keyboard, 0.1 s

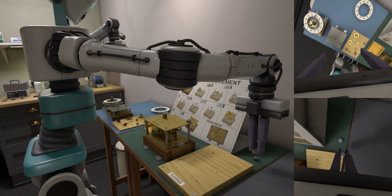R 330 293 496, 0 100 0, 49 0 -87, 13. L -184 39 1054, 0 100 0, 92 0 -40, 128. Base. Camera 357, -1 21 98, 100 7 0

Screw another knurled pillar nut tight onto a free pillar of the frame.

R> a3 r23 w1 q1 x13
